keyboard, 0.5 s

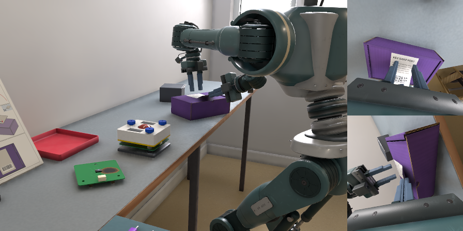R 165 278 1325, -71 42 57, 24 90 -37, 0. L 103 267 1399, 12 98 -15, 81 -1 58, 36. Base. Camera 372, 0 27 96, 100 -2 0

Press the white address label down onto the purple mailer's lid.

R> r3 z7 L> d1 f24 s1
